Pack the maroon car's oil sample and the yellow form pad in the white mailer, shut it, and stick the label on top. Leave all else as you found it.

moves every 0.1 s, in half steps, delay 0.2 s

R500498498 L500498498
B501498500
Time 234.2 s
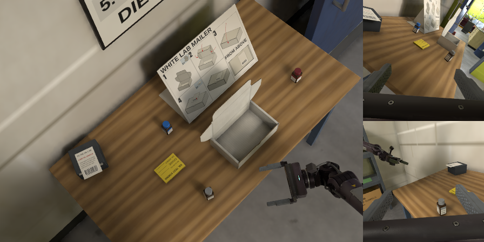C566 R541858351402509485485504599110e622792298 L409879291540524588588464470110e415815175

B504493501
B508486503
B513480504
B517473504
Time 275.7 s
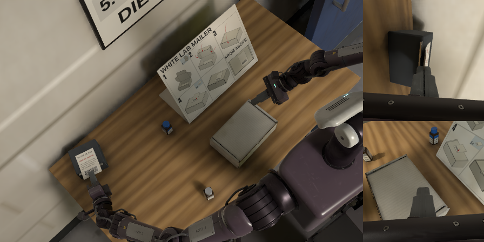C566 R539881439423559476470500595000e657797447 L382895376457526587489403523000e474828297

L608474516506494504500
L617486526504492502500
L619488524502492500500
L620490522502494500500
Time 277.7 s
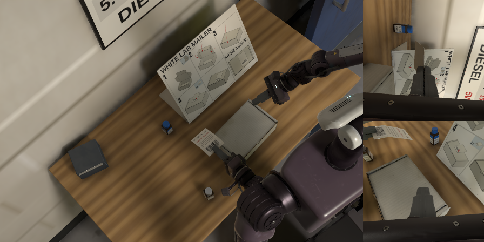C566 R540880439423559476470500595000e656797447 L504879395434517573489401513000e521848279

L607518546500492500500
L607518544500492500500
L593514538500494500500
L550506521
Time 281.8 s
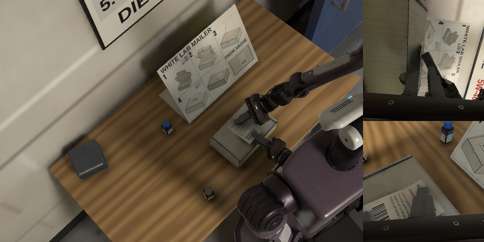C566 R522898426422557474468500595000e636812450 L538895412428516568488401511014e555855306

L517480454482510510500e495486444
L499482462476514514500e487486438
R504510496 L483486470474516517500e483484436
R512492490 L479486472474516517500e483480438
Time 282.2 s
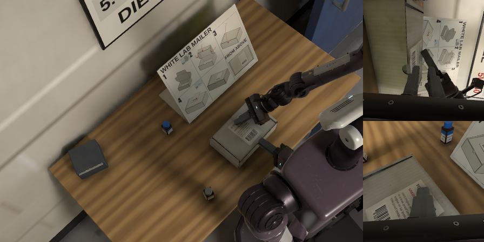C566 R522898426422557474468500595000e636812450 L545892403431518570493402519014e554853298

R524476482 L479486472472516517500e475482446
R529482471 L479484470472518519500e461488455
R535506465 L477484470472518519500
R522520476 L475486470472520521500
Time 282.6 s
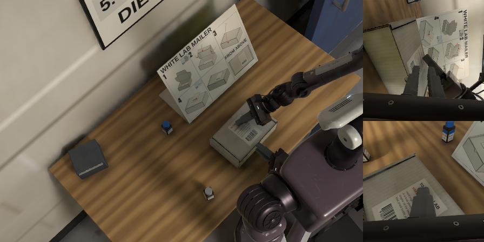C566 R525896424423559474468500595000e639810450 L541889397437525573509408539014e550849285

R506524490 L471486473472520521500
R498516496 L467486475472522523500
L465484475472524525500
R504512500 L462484477472524525500
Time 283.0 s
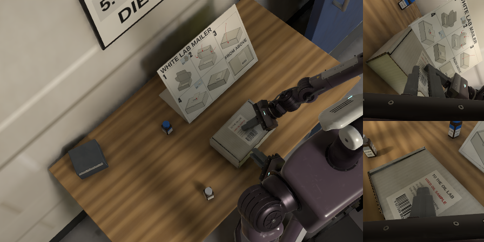C566 R529898419423558474468500595000e642812449 L535886391444532576529421555014e538847276

R506510498 L460484477471524527500e422480482
R516492490 L458482477473526527500e414474486
R526478479 L456482479473526527500
R529482469 L456482477473526529500
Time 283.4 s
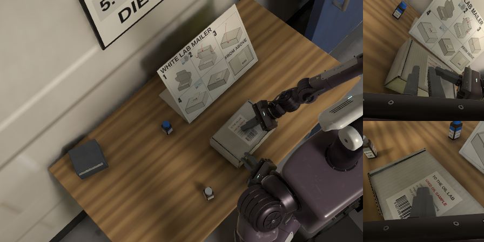C566 R529898419423558474468500595000e642812448 L527882386452539578554443562014e522842270

R535504465 L455482475473528529500
R524520478 L458484477473528527500
R508526492 L456484479473526527500
R500518498 L456484479473526527500
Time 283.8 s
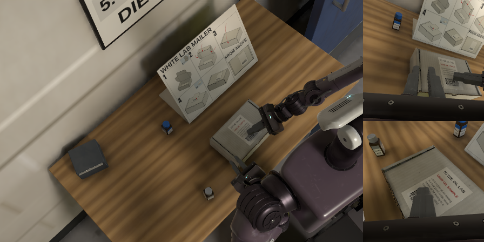C566 R535896413424559474468500595000e647811447 L517879381459547578576470558014e504833267

L458484479475526527500
L474490487484516516500
hold
hold
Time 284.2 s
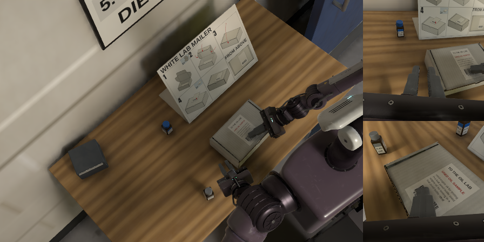C566 R536898412423558474468500595000e647812447 L507875377465555576590498544014e488819267

hold
L502500498
hold
R510490506500504496540e506486504 L500500498500500500540
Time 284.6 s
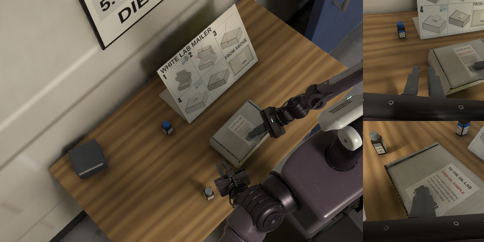C566 R536898412422557474468500595000e647812447 L506875376465556575591500542014e486817267

R520450512500512496540e534464501 L500500500500500500540
R532426523502524500540 L502498500500500500540
R557440537502536502540 L504498498500500500540
R571456547500546502540 L504498496500500500540
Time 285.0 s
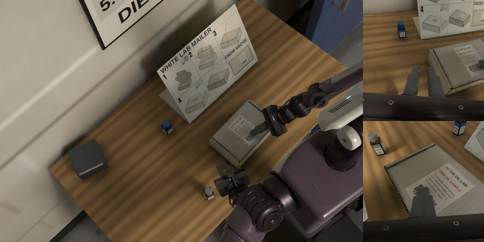C566 R538894414422559477472501596000e651809447 L506875376465556575591500542014e486817267

R573466551500550502540 L504500498500500500540
R571468553500550504540 L502500500500500500540
R573470553500548504540 L498500500500500500540
R573470553500548502540 L498500498500500500540
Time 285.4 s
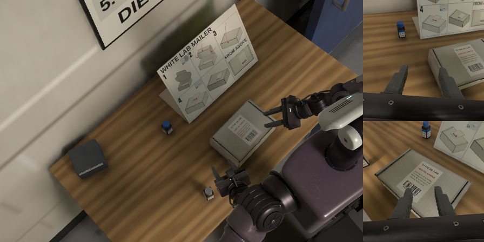C566 R552883423419558503504500600045e669801439 L507875376465556575591500542054e486817267

R575468550500550502536 L500500498500500500535
R559474537502538502500
R528488515502518500500
hold
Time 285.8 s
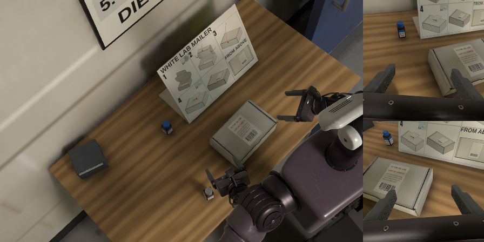C566 R568876435424557533540501591102e681794429 L506875376465556575591500542104e486817267

R498500500
hold
hold
hold
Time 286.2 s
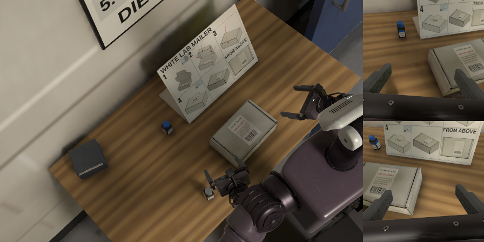C566 R571875437427556539548500588110e682793428 L506875376465556575591500542110e486817267

R500498496 L504498496
R498498496
hold
hold
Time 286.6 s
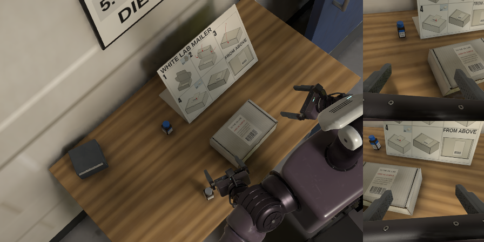C566 R571875437427556539547500588110e682793428 L507875376465556575591500542110e486817267

hold
hold
hold
hold
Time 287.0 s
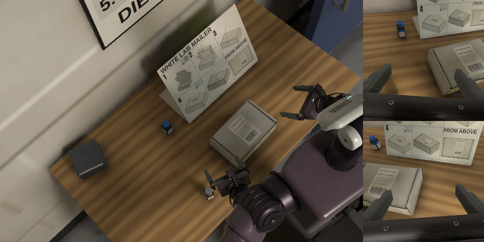C566 R571875437427556539547500588110e682793428 L507875376465556575591500542110e486817267

hold
hold
hold
hold
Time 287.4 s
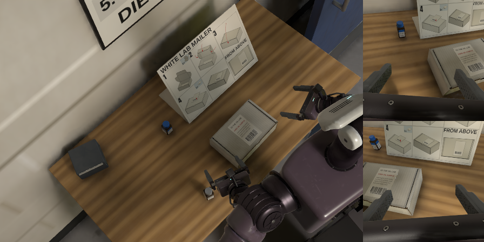C566 R571875437427556539547500588110e682793428 L507875376465556575591500542110e486817267

done
